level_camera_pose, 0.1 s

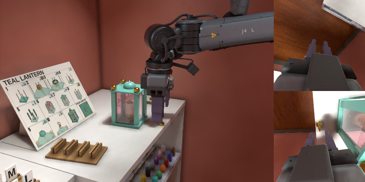R 116 413 1145, 0 100 0, -96 0 26, 36. L 58 278 670, 0 100 0, 19 0 98, 24. Base. Camera 522, 0 30 96, 100 0 0
R529603536500600500404500526036 L514570418500600500519500598024 B500500500

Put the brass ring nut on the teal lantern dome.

R529605536500600500403500525036 L515570417
